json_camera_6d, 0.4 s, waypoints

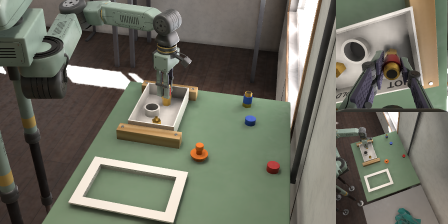R -6 -76 1461, -1 82 57, 48 -49 72, 29. Base. Camera 827, 1 -83 -57
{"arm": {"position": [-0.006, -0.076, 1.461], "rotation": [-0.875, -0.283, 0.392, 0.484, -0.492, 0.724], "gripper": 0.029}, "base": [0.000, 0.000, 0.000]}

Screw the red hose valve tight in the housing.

{"arm": {"position": [-0.004, -0.076, 1.461], "rotation": [-0.095, -0.560, 0.823, 0.995, -0.044, 0.085], "gripper": 0.001}, "base": [-0.001, 0.000, 0.000]}
